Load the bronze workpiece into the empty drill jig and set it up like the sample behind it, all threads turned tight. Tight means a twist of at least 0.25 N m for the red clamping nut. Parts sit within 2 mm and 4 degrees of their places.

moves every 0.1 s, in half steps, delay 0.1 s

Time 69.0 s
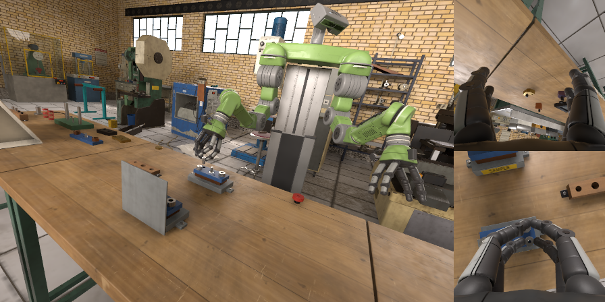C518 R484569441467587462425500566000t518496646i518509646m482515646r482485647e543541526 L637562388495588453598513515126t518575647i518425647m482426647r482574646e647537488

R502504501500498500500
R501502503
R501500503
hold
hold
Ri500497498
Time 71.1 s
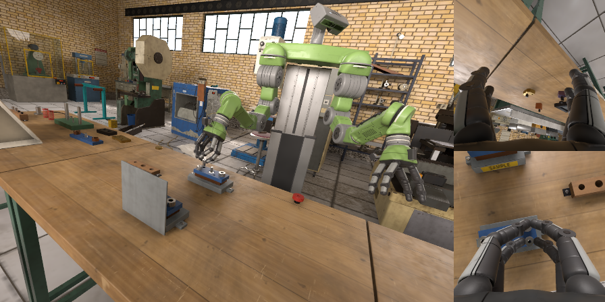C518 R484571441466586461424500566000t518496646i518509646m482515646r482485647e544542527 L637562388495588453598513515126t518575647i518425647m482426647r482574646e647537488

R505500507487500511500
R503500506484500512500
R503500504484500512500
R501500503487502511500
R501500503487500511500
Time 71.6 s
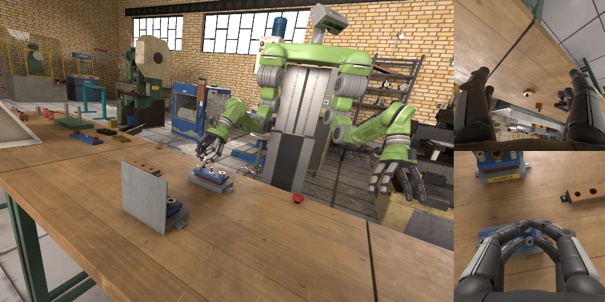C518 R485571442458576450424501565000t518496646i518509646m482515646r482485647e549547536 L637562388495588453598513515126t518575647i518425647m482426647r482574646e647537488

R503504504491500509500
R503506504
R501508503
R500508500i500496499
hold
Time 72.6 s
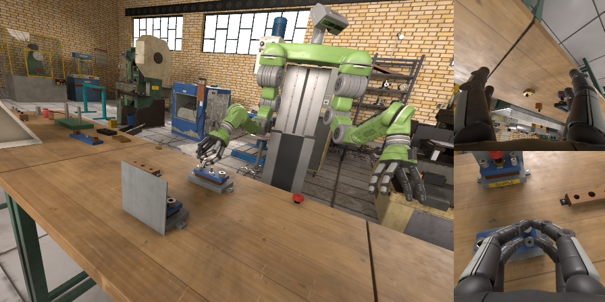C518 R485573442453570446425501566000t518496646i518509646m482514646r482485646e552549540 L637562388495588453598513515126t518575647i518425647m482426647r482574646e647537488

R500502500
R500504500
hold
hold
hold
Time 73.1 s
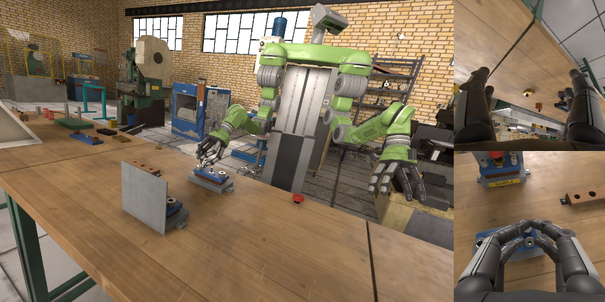C518 R485573442453570446425501566000t518496646i518509646m482515646r482486646e552550540 L637562388495588453598513515126t518575647i518425647m482426647r482574646e647537488

R499498502
R499494502
R499490502
R499488502
hold
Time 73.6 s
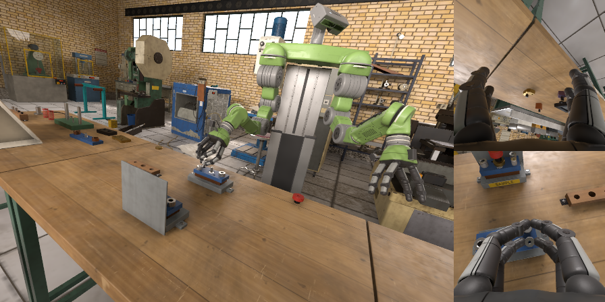C518 R485572442453570446425501566000t518496646i518509646m482515646r482485646e552549540 L637562388495588453598513515126t518575647i518425647m482426647r482574646e647537488

R501494503
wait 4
Rt500502499
hold
hold
R500498500
R501498498
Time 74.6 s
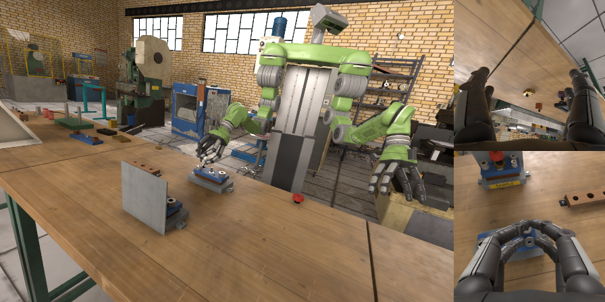C518 R484571442453570446425501566000t518496646i518509646m482515646r482485646e552549540 L637562388495588453598513515126t518575647i518425647m482426647r482574646e647537488

hold
hold
R499504502
R499508502
R501508503
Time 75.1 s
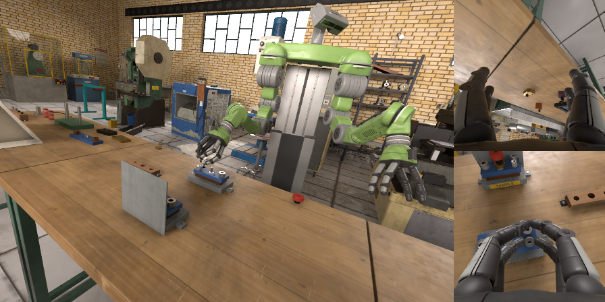C518 R484572442453570446425501566000t518496646i518509646m482515646r482485646e552549539 L637562388495588453598513515126t518575647i518425647m482426647r482574646e647537488

R502506501
R502504501
hold
hold
hold
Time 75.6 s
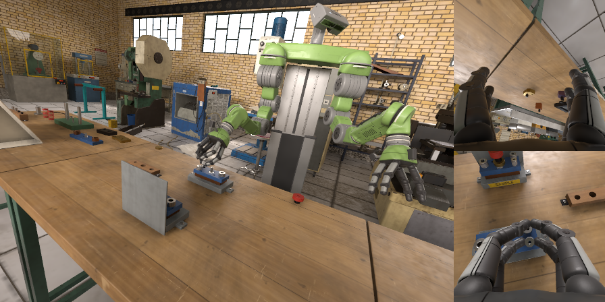C518 R485573442453570446425501566000t518496646i518509646m482515646r482486646e552550540 L637561388495588453598513515126t518575647i518425647m482426647r482574646e647537488

hold
R499496502
R499492502
R499488502
R501486503
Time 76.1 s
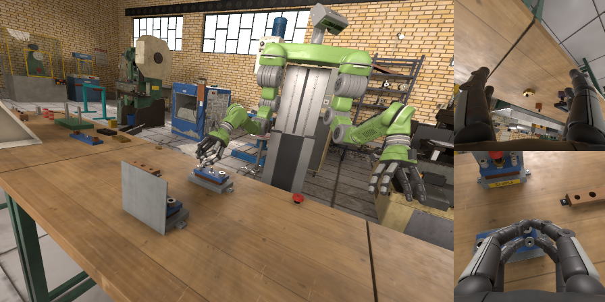C518 R484572442453570446425501566000t518496646i518509646m482515646r482486646e552549539 L637562388495588453598513515126t518575647i518425647m482426647r482574646e647537488

hold
hold
hold
R497482494
R493466484
R481464464
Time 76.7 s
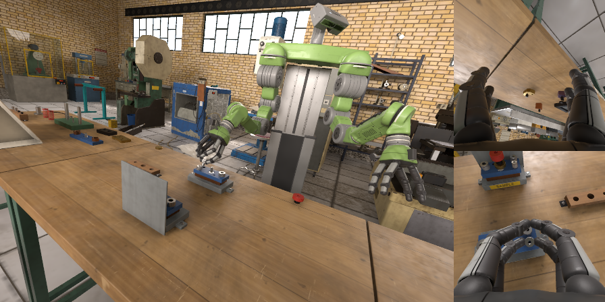C518 R484570441453570446425501566000t518496646i518509646m482515646r482486646e551549538 L637562388495588453598513515126t518575647i518425647m482426647r482574646e647537488

R469472444
R464484432
R463500430
R467524436
R473546446
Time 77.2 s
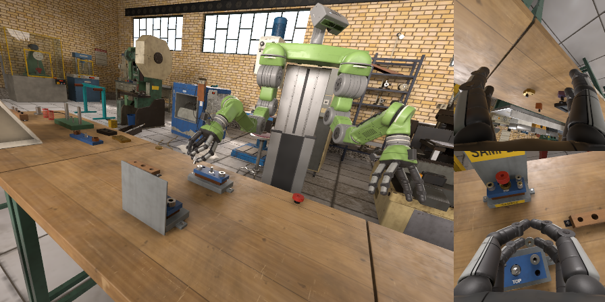C518 R476565426453570446425500566000t518496646i518509646m482515646r482486646e542545523 L637562388495588453598513515126t518575647i518425647m482426647r482574646e647537488

R481562464
R490568481
R497558494
R500542500
R501526503
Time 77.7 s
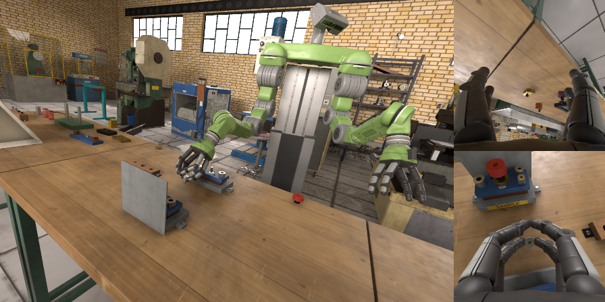C518 R471581416453570446425501566000t518496646i518509646m482515646r482486646e539547517 L637562388495588453598513515126t518575647i518425647m482426647r482574646e647537488

R501512503
R501506503
R501506503
hold
hold
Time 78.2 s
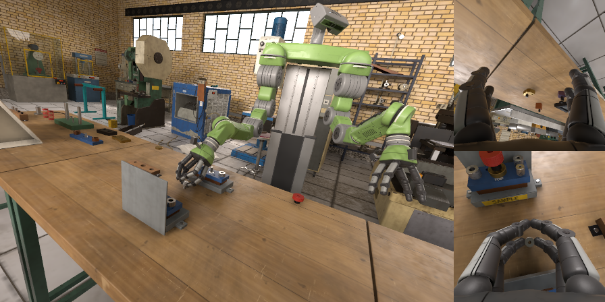C518 R471585416453570446425501566000t518496646i518509646m482515646r482486646e539548517 L637562388495588453598513515126t518575647i518425647m482426647r482574646e647537488

hold
Rt500500499i500498499m500496499r500504499
Rt500492500i500506500m500501499r500499499
Rt500483501i500514501m500507500r500493500
Rt500482501i500516501m500508500r500491500
Rm500508501
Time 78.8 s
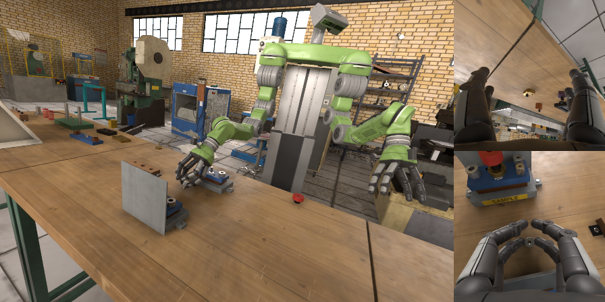C518 R471585416453570446425501566009t518488646i518513646m482516646r482484646e539548517 L637562388495588453598513515126t518575647i518425647m482426647r482574646e647537488

Ri500505500m500504500
Rt500499500
hold
R501494503t500501500i500499500
R501486503
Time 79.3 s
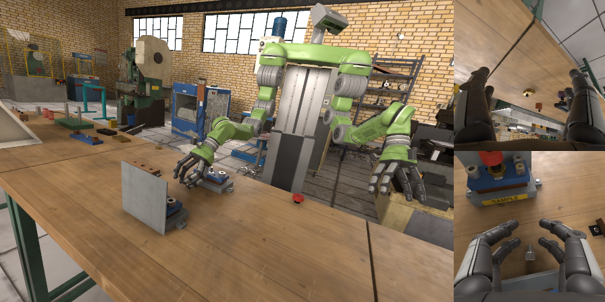C518 R471585416453570446425501566032t518476647i518524647m482523646r482476646e539548517 L637562388495588453598513515126t518575647i518425647m482426647r482574646e647537488

R499474502
R501464503
R502460501
R502466501
R501476503
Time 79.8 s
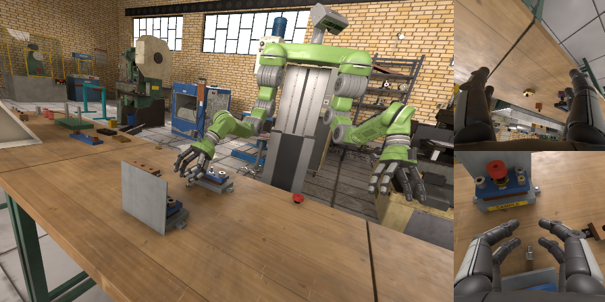C518 R471578416453570446425501566030t518477647i518523647m482524646r482476646e539546516 L637562388495588453598513515126t518575647i518425647m482426647r482574646e647537488

hold
hold
R500498500
hold
hold
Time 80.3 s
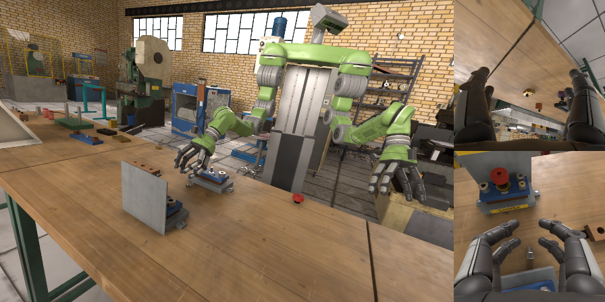C518 R471575416453570446425501566030t518477647i518523647m482524646r482476646e538546516 L637562388495588453598513515126t518575647i518425647m482426647r482574646e647537488

hold
R508512511514498487500t500501500i500499500m500499500r500501500
R514528519527496476500
R515536518529496477500
R514542512524498481500
R510536508513498489500
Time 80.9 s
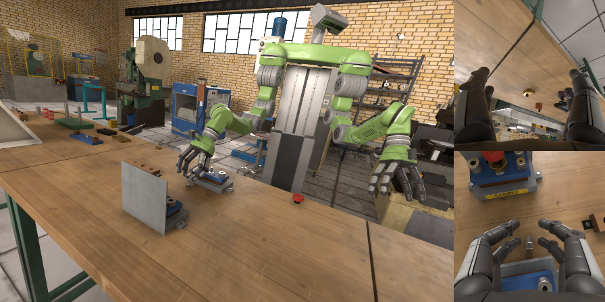C518 R474581419464582457423500564029t518478647i518523647m482523646r482477646e535542512 L637562388495588453598513515126t518575647i518425647m482426647r482574646e647537488

R504526505
R501512503
hold
hold
hold
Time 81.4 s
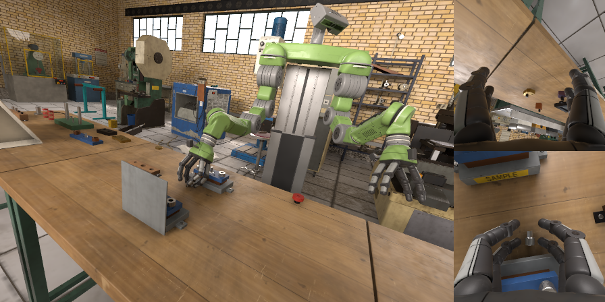C518 R475587420468586461423500564029t518478647i518522647m482523646r482477646e534542510 L637561388495588453598513515126t518575647i518425647m482426647r482574646e647537488

hold
R501502503t500505500i500495500m500496500r500504500
R500504504
Rt500505500i500495500m500496500r500504500
Rt500505500i500495500m500496500r500504500
Rt500505500i500495500m500496500r500504500
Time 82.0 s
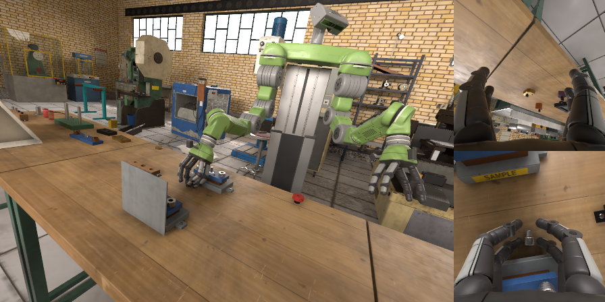C518 R475588420468587461423500564019t518482647i518518647m482519646r482481646e534542511 L637562388495588453598513515126t518575647i518425647m482426647r482574646e647537488

Rt500505500i500495500m500496500r500504500
Rt500505500i500494500m500496500r500504500
Rt500505500i500494500m500496500r500505500
Rt500505500i500494500m500501500r500499500
Rt500505500i500494500m500501500r500499500
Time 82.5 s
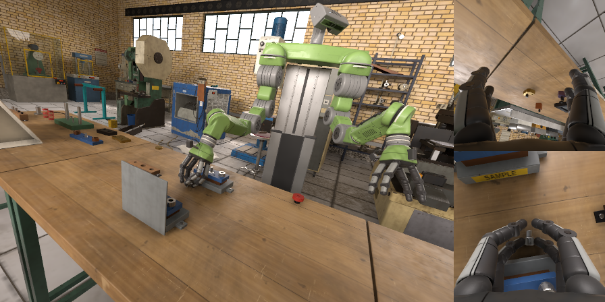C518 R475588420468586461423500564004t518490647i518510647m482515647r482485647e534542511 L637562388495588453598513515126t518575647i518425647m482426647r482574646e647537488

Rt500501499i500497499m500496499r500504499
Rt500503498i500493496m500491497r500510497
Rt500505497i500491495m500488496r500512496
Rt500503499i500496498m500493498r500508498
Rt500503499r500507498
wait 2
R501486503e499488497 Le499502497
R496472507500502500500
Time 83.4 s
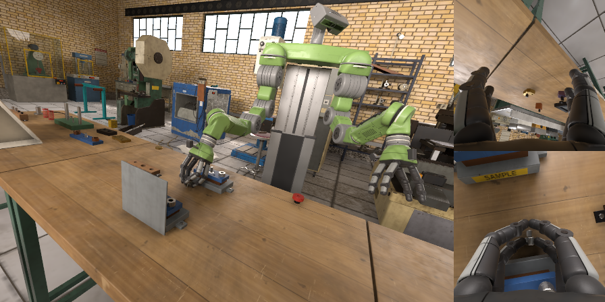C518 R475588420468587461423500564000t518493646i518506646m482515647r482486647e534541511 L637562388495588453598513515126t518575647i518425647m482426647r482574646e647537488

R481460522500508500500
R466456536500516500500
R452464549500524500500
R445480559500528500500
R450490566500532500500
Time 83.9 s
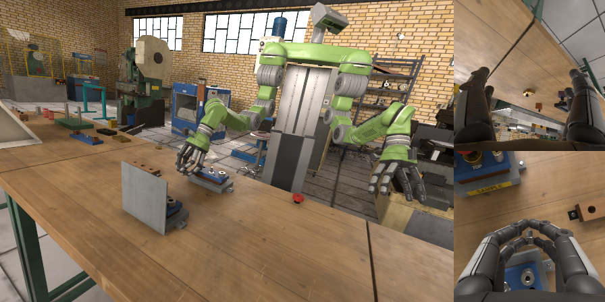C518 R468579427464586465431500572000t518493646i518506646m482515647r482486647e533539512 L637562388495588453598513515126t518575647i518425647m482426647r482574646e647538488

R458496573500532500500t500502499
R471502578502532501500
R482506582502532501500
R493512583500532500500
R500520580501528498500
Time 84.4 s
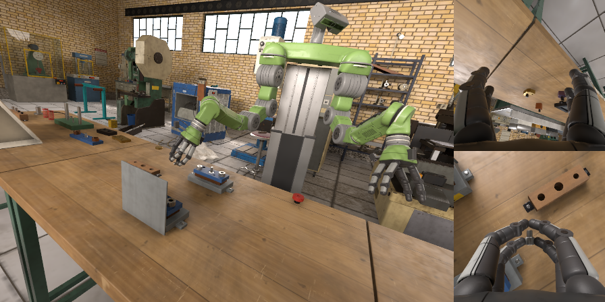C518 R457579450455586478458501591000t518493646i518506646m482515647r482486647e535542522 L637562388495588453598513515126t518575647i518425647m482426647r482574646e647538488

R503532565503518499500
R503540545502510501500
R503534524
R501522510i500497499
R501508503t500498500i500502500m500496499r500503499
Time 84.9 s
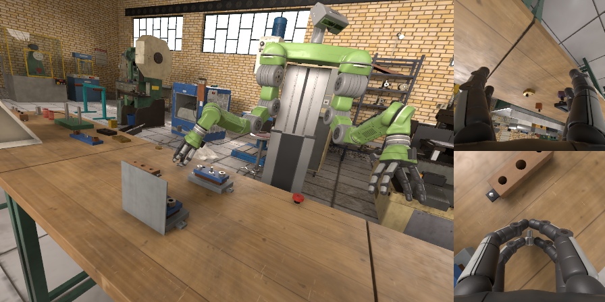C518 R457587463453587484469501595000t518493646i518506646m482515647r482486647e539546528 L637561388495588453598513515126t518575647i518425647m482426647r482574646e647537488

Rt500490500i500511500m500503499r500497499
Rt500485501i500516501m500507500r500492500
Ri500514501m500508500r500492500
Rt500493500r500494500
Rm500503500
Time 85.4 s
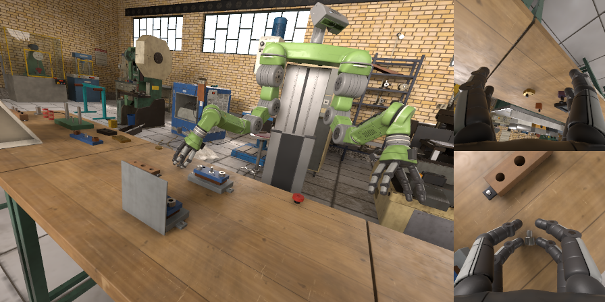C518 R457588463452587484469500595023t518480647i518519647m482520647r482480647e539546528 L637562388495588453598513515126t518575647i518425647m482426647r482574646e647538488

Rm500501500
hold
R501500503
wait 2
R502494501499502506500
R504490502496502511500
R505488503493500521500
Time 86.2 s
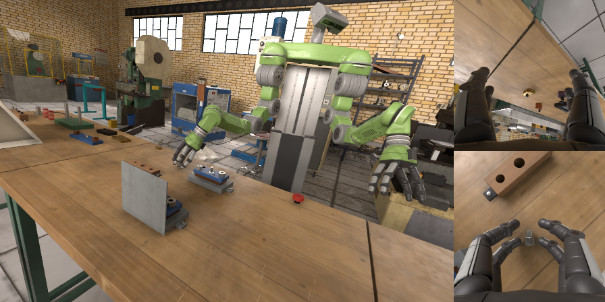C518 R457587463450585484470500595029t518477646i518522647m482522647r482477647e540546528 L637562388495588453598513515126t518575647i518425647m482426647r482574646e647538488

R509490505490500531500
R509494505489500537500
R509496505489500537500
R509498505489500537500
R507500504489500537500
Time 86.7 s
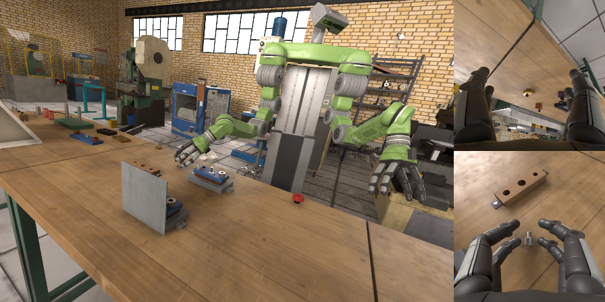C518 R458585464425562477470500595029t518477646i518522647m482522647r482477647e551553540 L637561388495588453598513515126t518575647i518425647m482426647r482574646e647537488

R507502504489500537500
R508504502488500534500
R508506502491500529500
R505506503492500523500
R504504502495498513500
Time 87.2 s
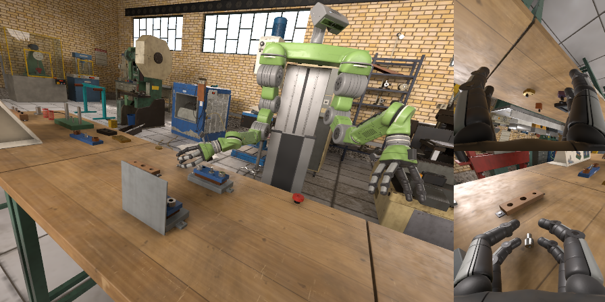C518 R459585464411536472470500595029t518477646i518522647m482522647r482477647e556557547 L637562388495588453598513515126t518575647i518425647m482426647r482574646e647537488

hold
hold
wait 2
R499502502t500505500i500494500m500495500r500505500
R501504503
Rt500505500i500494500m500495500r500505500
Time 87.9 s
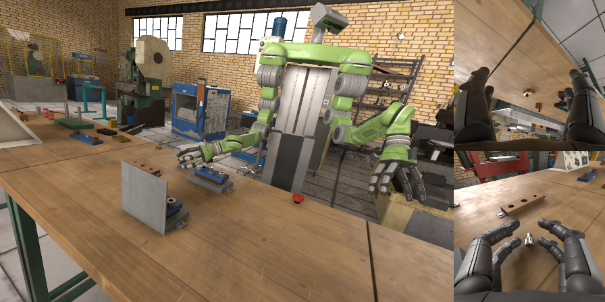C518 R459586464411534471469500595024t518480646i518520647m482521647r482479647e556558547 L637562388495588453598513515126t518575647i518425647m482426647r482574646e647537488

Rt500505500i500494499m500495500r500505500
Rt500505500i500494499m500495500r500505500
Rt500505500i500494500m500495500r500505500
Rt500505500i500495500m500495500r500502500
R499500502t500505500i500495500m500500499r500500499
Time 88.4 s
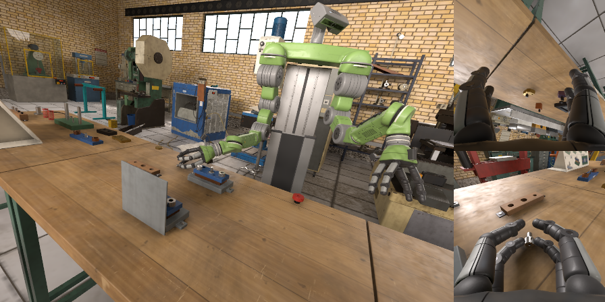C518 R460586464411534471469500595008t518488646i518512647m482515647r482485647e556558547 L637562388495588453598513515126t518575647i518425647m482426647r482574646e647537488

Rt500505500i500495500m500500499r500500499
Rt500505500i500495500
Rt500503500i500498500m500499500
Rt500502498i500495497m500494498r500506498
Rt500504497i500492496m500491497r500509497
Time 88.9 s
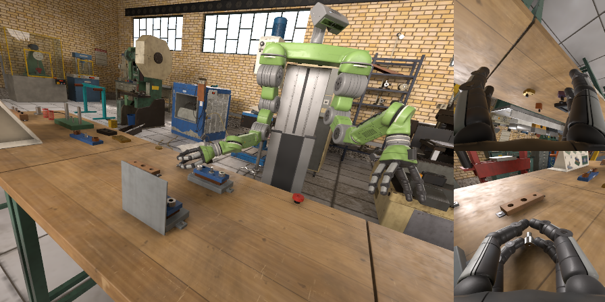C518 R459586464411534471469500595000t518493646i518506646m482514646r482485646e556558547 L637562388495588453598513515126t518575647i518425647m482426647r482574646e647537488

Rt500501498i500496497m500494498r500505498
Ri500497498
hold
Rt500502500i500497499r500505499
hold
R502498501
Rt500502499
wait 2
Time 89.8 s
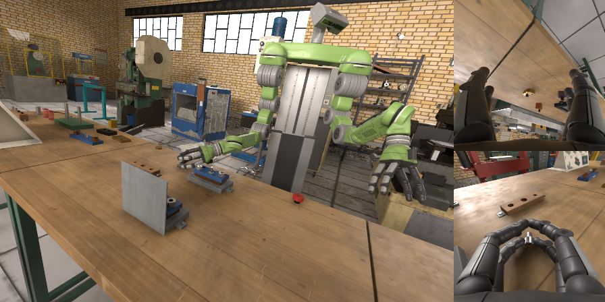C518 R460586464411534471469500595000t518493646i518506646m482514646r482485647e556558547 L637562388495588453598513515126t518575647i518425647m482426647r482574646e647537488

R499492502501502498500
R497486501502502492500
R496480500506500481500
R493478501511500467500
R491480500513500455500
